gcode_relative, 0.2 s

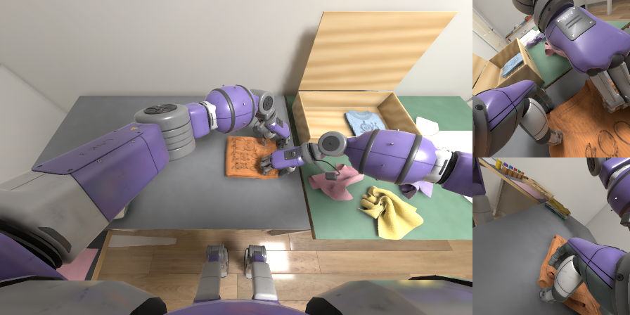R 352 -142 23, 1 12 -99, 5 99 12, 50, tips 15 14 124, 21 80 126, 4 79 125, -13 80 122. L 479 -149 23, 0 12 -99, 6 99 12, 50, tips 15 -14 124, 21 -79 125, 4 -79 126, -13 -80 122. Base. Head 0 62. Camera 125 0 571, 47 0 -88, 0 -100 0

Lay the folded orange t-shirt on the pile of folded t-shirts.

T1 G91 G1 X0.4 Y-0.2 Z-4.9 A0.0 B0.0 C0.0 S50.4
T2 G91 G1 X0.0 Y0.9 Z-5.5
